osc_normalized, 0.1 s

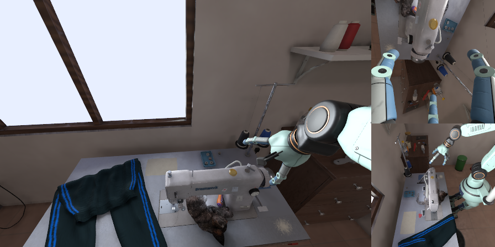R 342 -99 400, 48 -11 -87, 85 -17 49, 142, tips 0 -82 146, 71 41 147, -71 41 147. Base. Camera 61 203 754, 80 -6 -59, -8 -100 0

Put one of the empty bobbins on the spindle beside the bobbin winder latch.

done
